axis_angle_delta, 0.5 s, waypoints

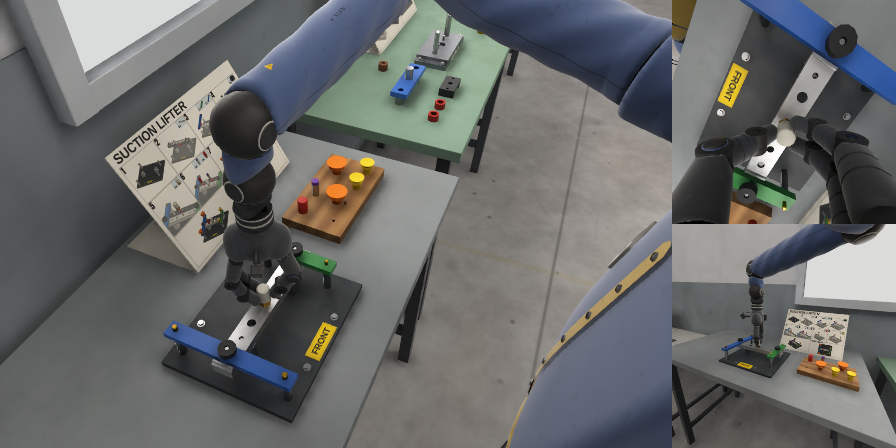R 638 87 108, 1 1 -100, 77 64 1, 13, tips 0 -19 176, 15 17 178, -15 16 177. Base. Camera 180 466 856, 43 -56 -71, -79 -61 0

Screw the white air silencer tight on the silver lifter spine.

position: 0.0 0.0 0.0; rotation: 0.04 0.04 -1.00 5.6; gripper: 2.9; thumb: 0.0 -0.8 0.0; index: 0.0 0.9 0.0; middle: 0.0 0.8 0.0
base: 0.0 0.0 0.0
